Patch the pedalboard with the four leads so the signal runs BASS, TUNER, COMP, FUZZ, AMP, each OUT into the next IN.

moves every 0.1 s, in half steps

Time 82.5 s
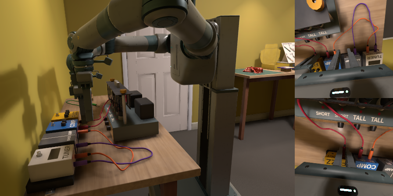C516 R426587463501600500526500404012e441502545 L445567424500600500526500403029e509479373

hold
hold
R501498502500500500500
hold
hold
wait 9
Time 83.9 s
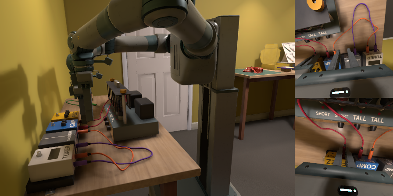C516 R426587463501600500526500404012e441502545 L445567424500600500526500403029e509479373

R503498503500500500517
hold
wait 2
R501494502
R498476501498500501500
R498452504498498501503 L499498506498504501500
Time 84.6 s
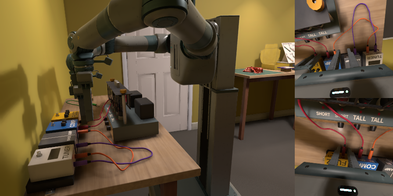C516 R426586463501600500526500404029e441501545 L445568424500600500526500403029e509479373

R496442524498486501500 L495498522498526501500
R497444547500470500504 L489500546498554501503
R496464571500454500500 L482502569500582500500
R493482586500446500505e478486580 L478504583500600500500e435498541
R491496596500440500500e479492588 L476504590500608500500e430496547
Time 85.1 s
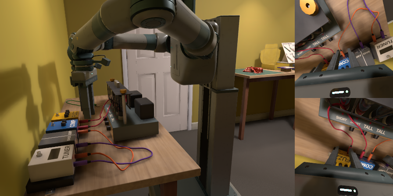C516 R424577473500600500547500412042e438496556 L442568433500600500485500401032e501478377

R490500597500438500504 L477504592501612502504e430496553
R488502595500436500500 L477504594501612502500
R487502594502438499504 L477504592501614502500
R485502595502438499500 L477504592500614500500
R485502595502438499500 L477504592500614500500e433510561
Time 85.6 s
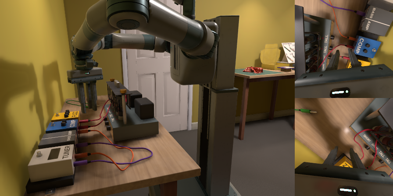C516 R421577493500600500582500443050e434495576 L436569452500600500417500444036e487478388

R485502595500436500500 L476504593500612500500e434506565
R485502595500436500500 L476502593501612502500e437508568
R487504597500436500500 L476502593501612502500e440512568
R488504595500438500500 L477504592501614502500e443518569
R490506594500438500500 L477504592501614502500e444518573
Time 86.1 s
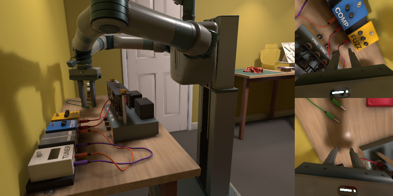C516 R417578513500600499599500486050e434496595 L430571471501600500403500524036e474480402

R490506594500436500500 L477504592501614502500e446522573
R490506594501436502500 L476504593501612502500e449520576
R490506594501436502500 L476504593501612502500e450524581
R490506594502438499500 L476504590500612500500e454524580
R490506594502438499500 L476504590501614502500e459522579
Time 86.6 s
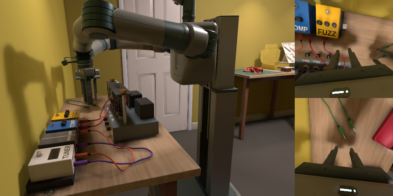C516 R414580533500600500595500532050e438498614 L424572491501600500453500588036e463484418

R490506594500436500500 L476506590501614502500
R490506591500436500500 L476504590501614502500
R490506589500440500500e527502564 L479504585501608502500
R491506580500444500500 L481504578501600502500
R494504568501454502500 L483502564501582502500e480518563
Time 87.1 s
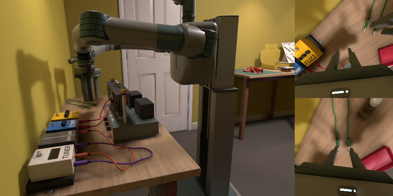C516 R412582552500600499571500571050e444498629 L419573510501600500532500595036e455489435

R495502551501464502500 L487502550501564502500e485512551
R497500531501478502500 L493500529501540502500
hold
R503498503 L501498502
hold
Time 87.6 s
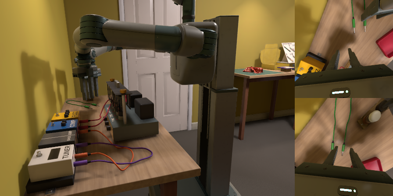C516 R411582559500600500558500581050e446498635 L417574516501600500558500581036e453490441

hold
hold
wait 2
R501496494 L503498495
R502496493 L502498493
hold
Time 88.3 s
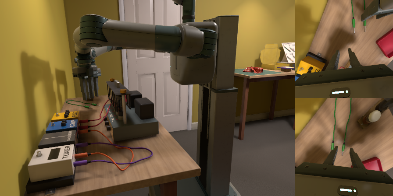C516 R411582559500600500558500581050e446498635 L417574516500600500558500581036e453490441

R502498496
hold
hold
R503502497500500500477
R505522496
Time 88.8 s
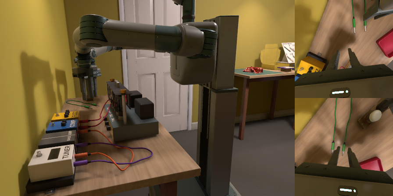C516 R411583558500600500558500581026e446498634 L417574516500600500558500581036e453490441

R506544495
R506560495
R506562495
R505550496500500500500
R504536499
